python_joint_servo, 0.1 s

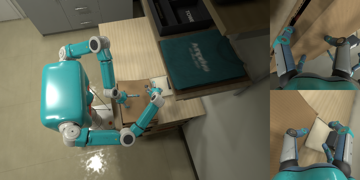R joints 74 27 -44 64 -87 69 -131, 602 -13 135, 11 69 -72, 99 -15 1, 58, tips 0 -31 123, 53 0 123, 0 40 123, -98 0 106. L joints 133 15 -106 103 95 -56 22, 395 -65 131, 45 -1 -89, 1 100 0, 75, tips 0 40 123, 69 0 121, 0 -48 123, -98 0 106. Torso joints 369. Base. Camera 376 -457 1226, 7 39 -92, 98 -19 0
right.servo_j([1.288, 0.479, -0.776, 1.119, -1.526, 1.208, -2.285])
right.gripper.move(0.058)
right.move_thumb(0.000, -0.031, 0.123)
right.move_index(0.053, 0.000, 0.123)
right.move_middle(0.000, 0.040, 0.123)
right.move_ring(-0.098, 0.000, 0.106)
left.servo_j([2.327, 0.255, -1.852, 1.797, 1.656, -0.986, 0.388])
left.gripper.move(0.075)
left.move_thumb(0.000, 0.040, 0.123)
left.move_index(0.069, 0.000, 0.121)
left.move_middle(0.000, -0.048, 0.123)
left.move_ring(-0.098, 0.000, 0.106)
torso.move(0.369)
base.move(0.000, 0.000, 0.000)

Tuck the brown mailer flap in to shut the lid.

right.servo_j([1.276, 0.477, -0.772, 1.117, -1.523, 1.199, -2.291])
right.gripper.move(0.057)
right.move_ring(-0.101, 0.000, 0.103)
left.servo_j([2.237, 0.273, -1.776, 1.793, 1.575, -1.086, 0.398])
left.gripper.move(0.074)
left.move_index(0.057, 0.000, 0.124)
left.move_middle(0.000, -0.048, 0.124)
